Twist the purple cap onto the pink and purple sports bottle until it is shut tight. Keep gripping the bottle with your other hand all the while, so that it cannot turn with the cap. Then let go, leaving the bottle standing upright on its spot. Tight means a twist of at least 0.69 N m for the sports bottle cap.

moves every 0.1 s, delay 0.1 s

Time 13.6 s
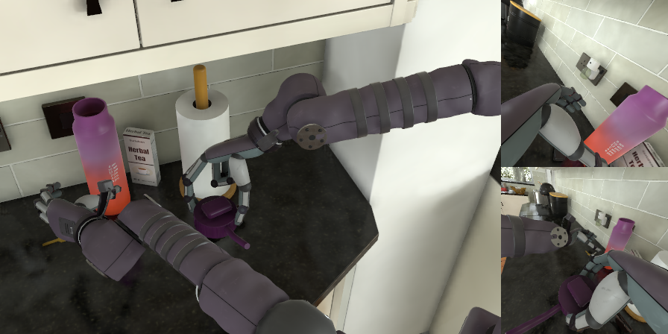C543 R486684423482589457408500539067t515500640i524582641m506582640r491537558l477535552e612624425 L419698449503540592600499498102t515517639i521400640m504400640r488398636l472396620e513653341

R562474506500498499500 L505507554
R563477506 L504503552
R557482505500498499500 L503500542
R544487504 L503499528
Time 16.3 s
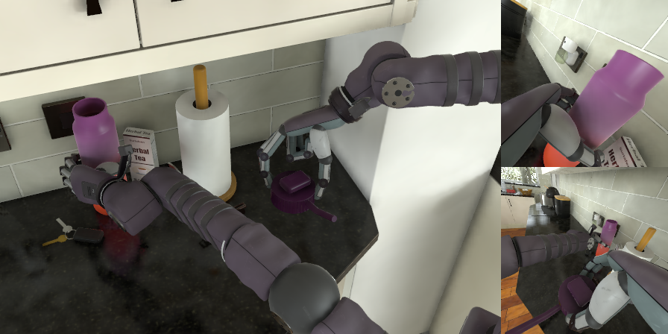C543 R517673425483589457407500536067t516500640i524583641m506582640r491537558l477536552e641620420 L421702474502540592600500498079t515505640i521411640m504410640r488408636l472408621e518669365

Lt500495500i500505500m500505500r500505500l500505500
Lt500501500i500505500m500505500r500499500l500505500
Li500505500m500499500r500499500l500505500
Lt500484500i500507499m500503499r500502500l500503500
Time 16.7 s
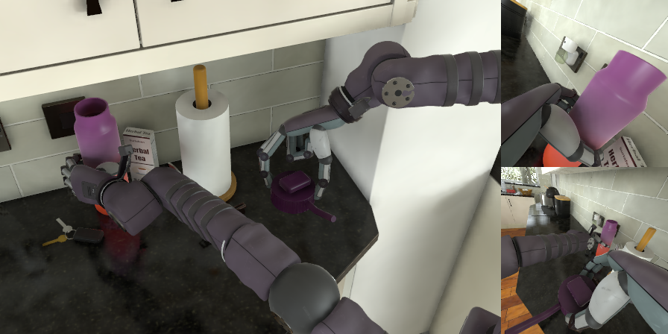C543 R517673425483589457407500536067t517500640i524583641m506582640r491537558l477536552e641620420 L421702474502540592600500498074t515504640i521416641m504414641r488411636l472415621e518669365

Lt501465498i499514498m500508498r500504500
Lt502453493i499522496m500513497r500506500
R498494500500499500500 L504496496t502457494i499523496r500507499
R493484501500497500500 L509492491t502457493i499526495m500516497l500502500
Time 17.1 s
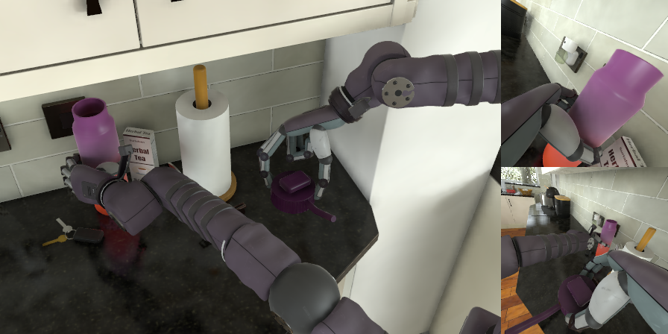C543 R517673425483589457407500536067t517500640i524583641m506582640r491537558l477536552e641620420 L421702474502540592600500498068t516498639i521416640m504414640r487411636l472417621e518669365

R489475500501496501500 L520489481t502458493
R485470497503495501500 L534486468
R484471493504495502500 L545488457
R484474490504496502500 L552492451499501501500
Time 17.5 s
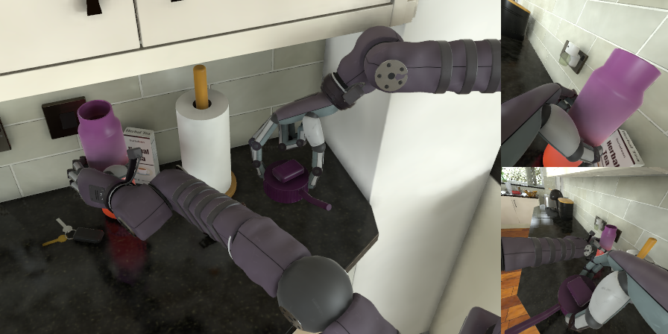C543 R513665426485589458405499532067t517500640i524583641m506582640r491537558l477536552e638620421 L428699468502539592600500498068t517498640i520415640m504414640r487411636l472418621e520659360

R485479488504496502500 L554496449
R486482486503496501500 L556498449t499458493r501508500
R486484484503495501500t501544492 L556498449
R486486482502495501500 L556498449l500503500
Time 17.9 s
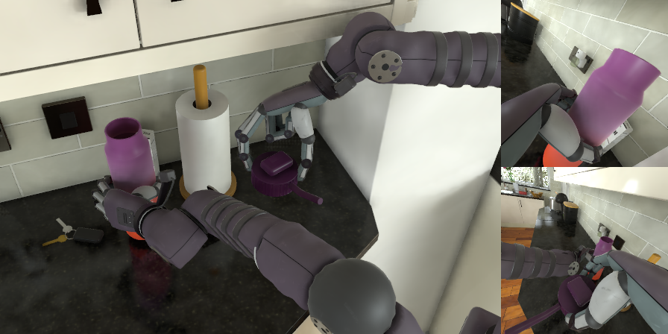C543 R508659422485591461404496527067t517500640i524583641m506582640r491537558l477536552e633620421 L444698451502540592600501498068t516498640i520415641m504414640r487411636l472418621e528640344

R485488481501494501500 L556499449499501500500
R485489480500493501500 L556499450
R486492480498492500500 L556499450
R487493480498491499500 L556499451499501500500
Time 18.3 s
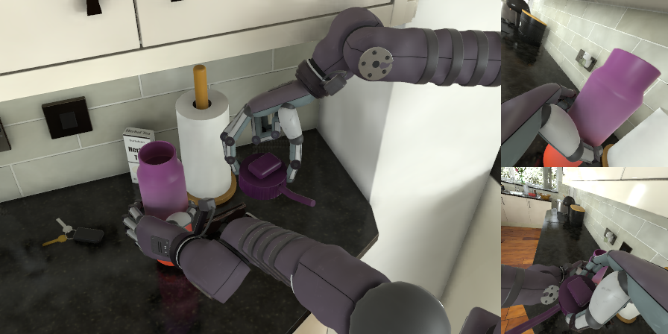C543 R503655416488591461402495520067t516500640i524583641m506582640r491537558l477536552e627621422 L461697435502541591600501498068t516498640i520415641m504414640r487411636l472419621e536628328

R487495480497491499500 L557499451t499458493l500501500
R488497480497490498500 L557499451
R488500480496489498500 L556501451
R489504479496488498500 L556504451
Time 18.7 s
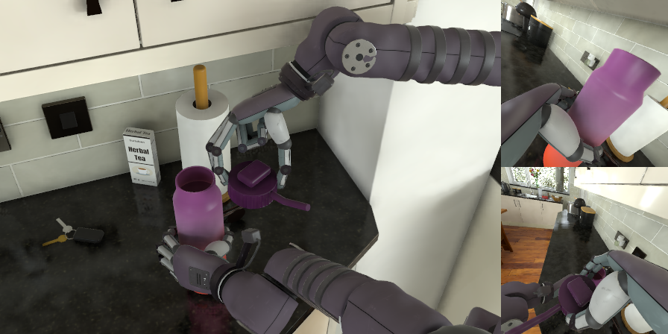C543 R499654410494590457401498510067t516500640i524583641m506582640r491537558l477536552e620622423 L479697418502541591600501498068t516498640i520415641m504414640r487411636l472419621e546622312

R490509480497489498500 L550508457499501500500
R492513483498490499500 L539511466
R495513488498493499500 L525510479
R497509493499496500500 L513507489t498458493m501516497
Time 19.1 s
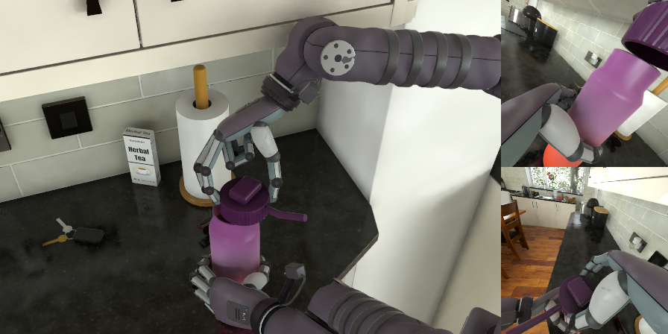C543 R496657404501589454400500498067t516500640i524583641m506582640r491537558l477536552e612624424 L494700405502542591600501498068t516498640i520415641m504414640r487411636l472419620e556620297

hold
L503500498
hold
hold
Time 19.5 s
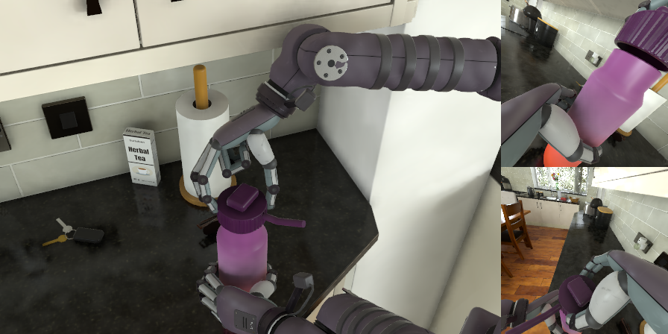C543 R495659402502588453400500495067t516500640i524583641m506582640r491537558l477536552e610625425 L496702403502542591600501497068t515498640i520416641m504413641r487411636l472418621e557620295

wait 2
R502499501
L500500500
R502499501
R502499501
L501500499
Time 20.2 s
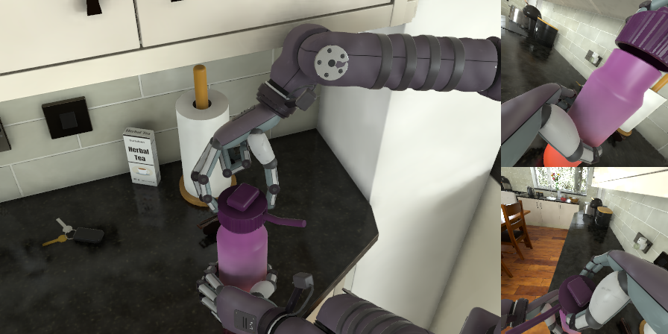C543 R495659403502588453400500495067t516500640i524583641m506582640r491537558l477536552e610625425 L495702403502542591600501497068t515498640i521416641m504413641r487411636l472418621e557620295

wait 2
R502498498503499501500
R503497495507499504500
R504497492511500506500
R505497491513500508500
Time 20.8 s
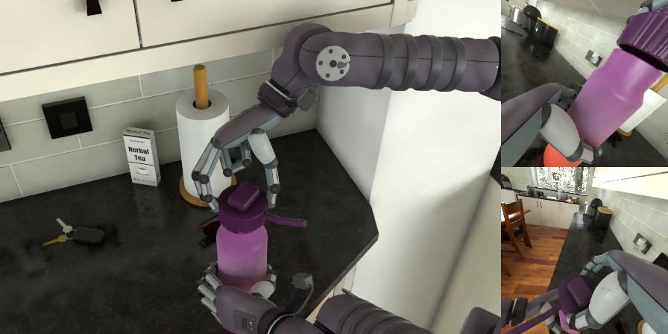C543 R495658403501590456400499495067t516500640i524583641m506582640r491537558l477536552e611624424 L495702403502542591600501497068t515498640i521416641m504413641r487411636l472418621e557620295

R504498492512500507500
R503501495
R501503498
R500505501
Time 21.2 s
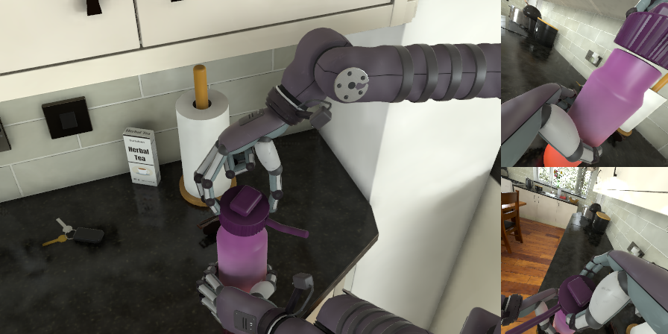C543 R496658401495594468400492494067t516500640i524583641m506582640r491537558l477536552e616622422 L495702403502542591600501497068t515498640i521415641m504413641r487411636l472418621e557620295

R499504503
R499502505
R499502505498500499500
R499501505495500497500
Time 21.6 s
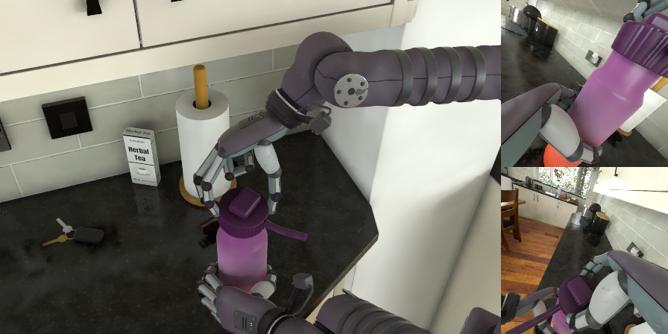C543 R495660402494595469400492494067t516500640i524583641m506582640r491537558l477536552e615622422 L495702403502542591600501497068t515498640i521415641m504413641r487411636l472418621e557620295

R498503506491500495500
R498504506488500494500
R499506505488500494500
R500507502491500496500
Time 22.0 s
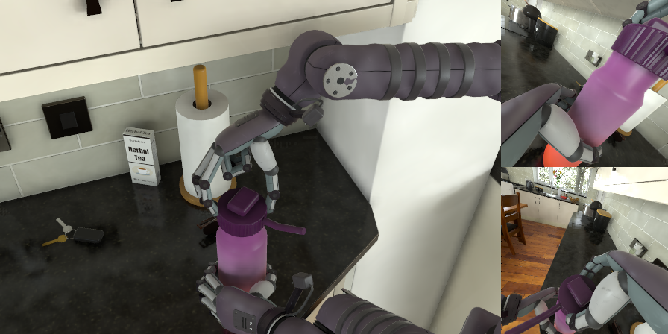C543 R495661403498592461400496495067t516500640i525583641m507582640r491537558l477536552e613624424 L495702403502542591600501497068t515498640i521415641m504413641r487411636l472418620e557620295

R501507501494500498500
R501507499
R501507499499500499500
R501506499
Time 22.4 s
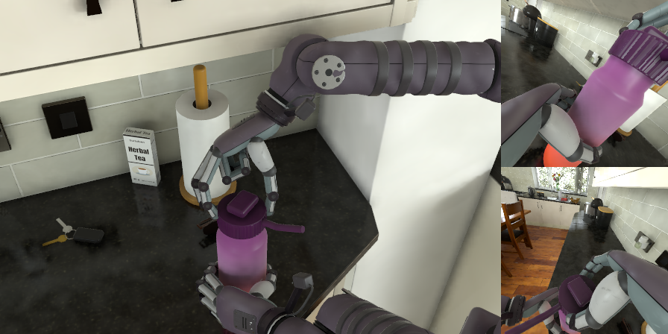C543 R495663403502588453400499495067t516500640i525583641m507582640r491537558l477536552e611625425 L495702403502542591600501497068t515498640i521415641m504413641r487411636l472418620e557620295

R501506500
R502506500 Lt498458493r502508499l500503500
R502505500
R502503500
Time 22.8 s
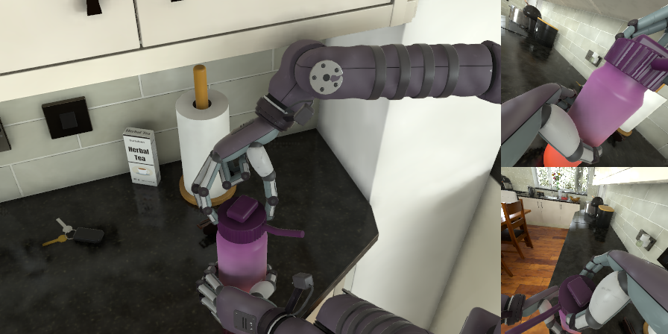C543 R495665403502588453400500495067t516500640i525583641m507582640r491537558l477536552e611625426 L495702403502542591600501497068t515498640i521415641m504413641r487411636l472418620e557620295

hold
hold
R502502500500509500500
R503502500500518500500
